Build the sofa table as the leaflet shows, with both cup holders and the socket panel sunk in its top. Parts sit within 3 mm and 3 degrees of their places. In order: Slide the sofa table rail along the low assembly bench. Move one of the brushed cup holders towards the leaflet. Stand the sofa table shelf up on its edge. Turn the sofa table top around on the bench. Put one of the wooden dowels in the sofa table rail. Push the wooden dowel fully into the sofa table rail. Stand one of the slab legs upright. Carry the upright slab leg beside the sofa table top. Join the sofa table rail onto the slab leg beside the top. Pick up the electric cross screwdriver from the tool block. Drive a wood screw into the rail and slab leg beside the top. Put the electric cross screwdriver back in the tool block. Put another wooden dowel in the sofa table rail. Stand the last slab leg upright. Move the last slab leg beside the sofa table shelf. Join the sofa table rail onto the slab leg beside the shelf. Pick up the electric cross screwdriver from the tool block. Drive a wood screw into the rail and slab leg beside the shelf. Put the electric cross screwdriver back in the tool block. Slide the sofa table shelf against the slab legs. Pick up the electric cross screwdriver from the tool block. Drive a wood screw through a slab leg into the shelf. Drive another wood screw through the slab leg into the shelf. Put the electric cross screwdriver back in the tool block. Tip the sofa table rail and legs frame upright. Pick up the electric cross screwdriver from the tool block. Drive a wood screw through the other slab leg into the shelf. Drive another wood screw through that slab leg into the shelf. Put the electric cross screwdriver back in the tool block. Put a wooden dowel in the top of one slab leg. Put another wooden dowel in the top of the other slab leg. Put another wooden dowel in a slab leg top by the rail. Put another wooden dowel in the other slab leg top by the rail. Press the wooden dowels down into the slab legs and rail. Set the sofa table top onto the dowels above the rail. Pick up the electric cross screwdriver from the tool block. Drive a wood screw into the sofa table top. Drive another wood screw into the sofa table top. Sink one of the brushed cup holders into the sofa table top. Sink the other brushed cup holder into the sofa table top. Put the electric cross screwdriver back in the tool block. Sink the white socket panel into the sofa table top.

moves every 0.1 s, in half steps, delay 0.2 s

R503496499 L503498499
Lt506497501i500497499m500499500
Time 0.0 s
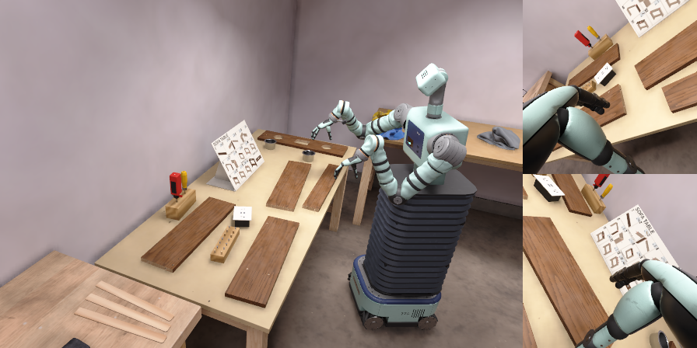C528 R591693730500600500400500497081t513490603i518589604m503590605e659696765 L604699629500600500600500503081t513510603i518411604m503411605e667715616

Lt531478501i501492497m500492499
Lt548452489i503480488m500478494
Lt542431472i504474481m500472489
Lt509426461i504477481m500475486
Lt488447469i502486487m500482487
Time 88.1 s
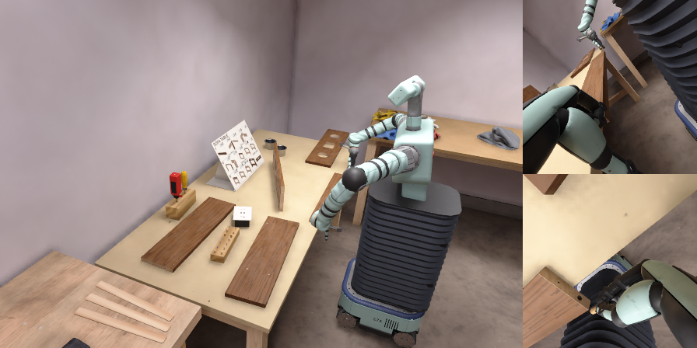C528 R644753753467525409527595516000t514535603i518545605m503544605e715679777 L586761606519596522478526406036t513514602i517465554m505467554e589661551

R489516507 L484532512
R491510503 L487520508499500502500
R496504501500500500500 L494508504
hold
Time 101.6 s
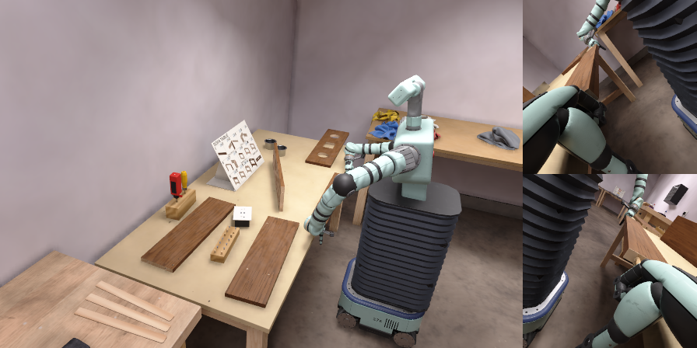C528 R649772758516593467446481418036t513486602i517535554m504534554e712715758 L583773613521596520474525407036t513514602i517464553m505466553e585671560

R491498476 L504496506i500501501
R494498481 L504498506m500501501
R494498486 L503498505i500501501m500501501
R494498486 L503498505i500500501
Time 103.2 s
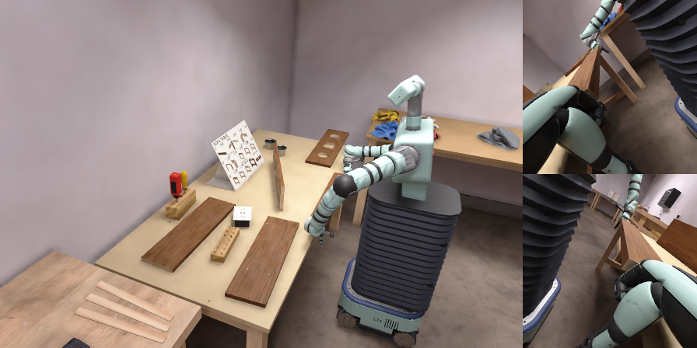C528 R645772749514592464444477420036t513486602i517535554m503535554e712718755 L583772613521595523476528407035t513514602i518466555m505467556e585672559

Rm503500502 Li499496498m499494496
R495498484 Li499496497m499495495
R492498480m500503502e491508495 L508498520i500496497m500495496
R489498475m497505503e490510493 L509498524i501498500m501497499
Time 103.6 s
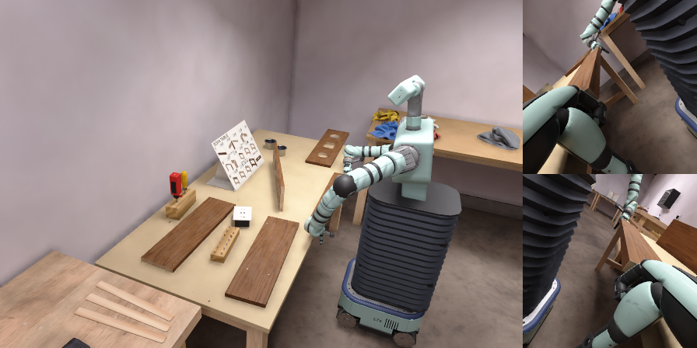C528 R645772749513592463444477420035t513486602i517535553m507532553e712718755 L583772613521595523476528407037t513514602i517464553m504465553e585672559

R488498471m496507504 L510496528i501501504m502500504
R488498471m496508506 L511498531i502502509m502502510
R503496499500500500500m497506507 L503498499500500500500i502500511m501500512
R503498499m499504509 L503496499
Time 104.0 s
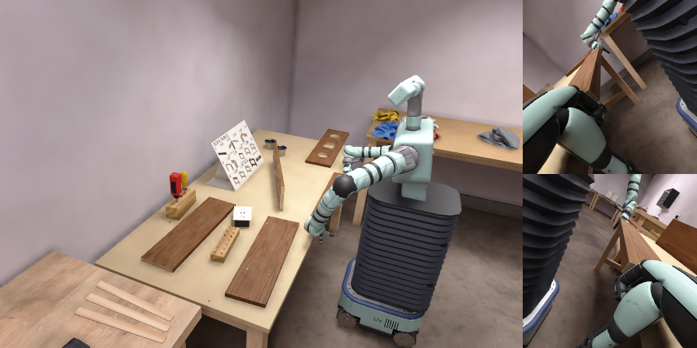C528 R644772748513592463444476421036t513486602i517535553m505534551e711719754 L583772614521595524476528407038t513514602i517463549m505463548e585672559

Rm501501508
Rm504496506 Li500498505m500498505
Rm505493502 Li500498506m500498507
Ri501501500m506492494 Li500498507m500498507
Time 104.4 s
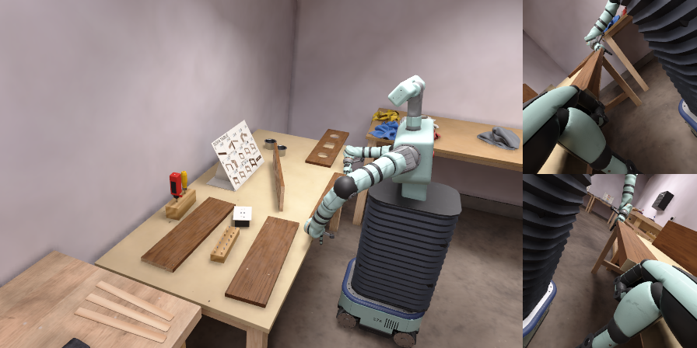C528 R644772748512591461443474422037t513486602i517535553m502537559e712719754 L583772613522594526477531408037t513514602i519465558m506465559e586673558

Ri501501501m506497490 L502496507i500497506m500498506
R500498494509494497500i501501501m504501489 L502498513491504503500i500497506m500497506
R499498491514490494500i501501502 L505498518488506505500i500496506m499497507
R494498486510492495500i500501504 L505496523491502503500i499495508m499495509
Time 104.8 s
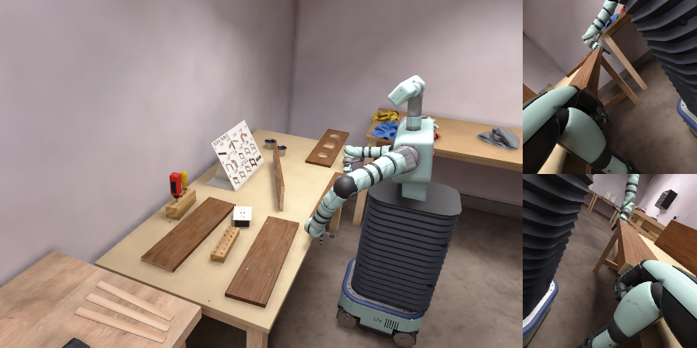C528 R644772748513592462443475421034t513486602i518535552m509530555e711719754 L583773613522594525476530407038t513514602i519464564m506464565e585673559

R490500478i499501507 L506496527i499494509m498494509
R500498500500500500500i498502509 L500498500500500500500m498493509
R500498500500500500500i498503511 L500498500500500500500
Ri499504509 Li499495504m499495505
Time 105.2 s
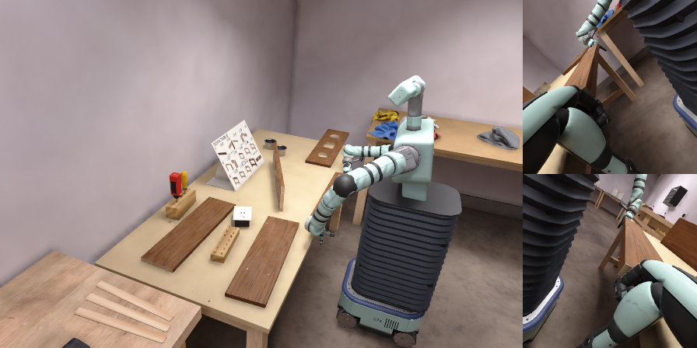C528 R644772748515593465446478419034t513486602i518535552m510531548e711718755 L583773614520595523475527407038t513514602i519464571m506464572e585672559

Ri499502505 Li499496505m499495505
Ri500501501 L504496506i498494506m499493507
Ri500499496 Lm499492508
R501496496i500498495 Li499495504m499492507
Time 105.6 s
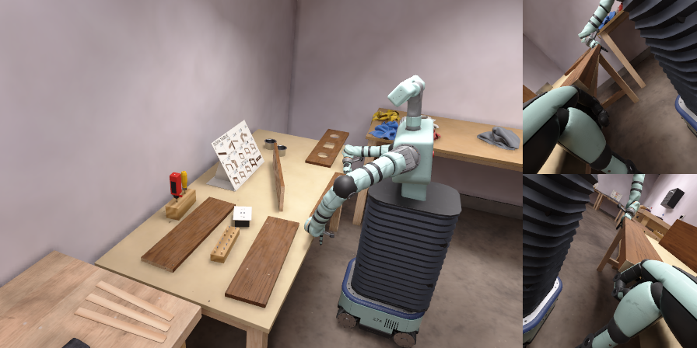C528 R644772749515592465446478419036t513486602i517537558m509531549e711718755 L583773613520595523475527407044t513514602i518457578m504458579e585673559

R503498503 L498494506496502501500i499495504m498493505
R505498510505498497500i500499497m501500501 L499492504i499494504m498493504
R510498520 L497492497494502500500i499493504m498493504
R515498526505500497500i500499497 L494492492i498492504m498492504
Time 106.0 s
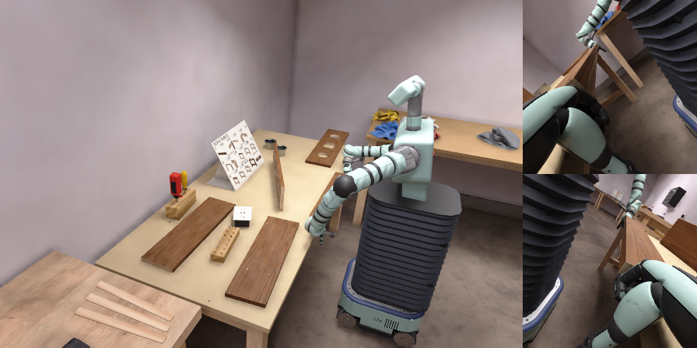C528 R644772749516593466446479418035t513486602i517536555m510531547e711718755 L583773613520596521474526407051t513514602i517451583m503451587e585672559

R515498526503500499500 L491492489i498492504m497492504
R511498518 L491492489i498491503m497492503
R505496510 L492494491i499493502m496488504
Lm496488504
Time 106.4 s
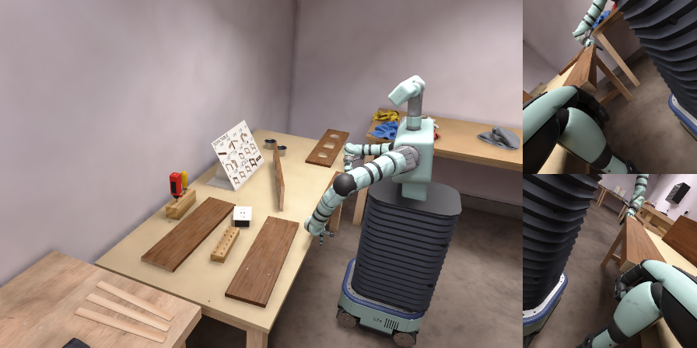C528 R647772754517593468446482418035t513486602i518535553m510531547e712716757 L583773611520596519473524407059t513514602i515442588m502443592e585671559

Lm495488503
L496494501m495489502
Lm495488501
R501500498 L496492507m495487500
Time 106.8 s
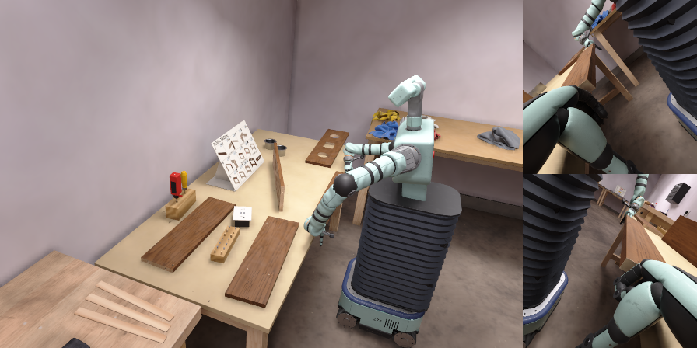C528 R647772755517593468446482418035t513486602i518535553m510531547e711716757 L583773610520596518472523407068t513514602i514436590m500432597e585671559

L497492510m494486499
R501498498 L499494515m494487499
R501498496 L500494519501496498500m494487498
R501500496 L500494521m494487497
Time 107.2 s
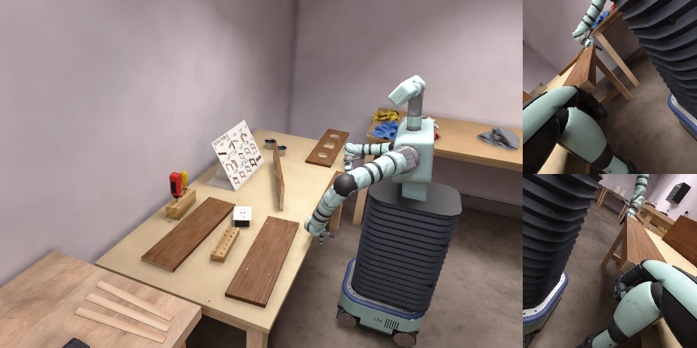C528 R647772754517593468446482418035t513486602i518535553m510531547e711716757 L583773611520596519472524407073t513514602i514436590m498421599e585671559

R499500496 L500494525m493485496
R498500493i500500499 L501494530499496497500m493484496
R497500489500500500500 L502494532
R496500486 L502494534497498497500
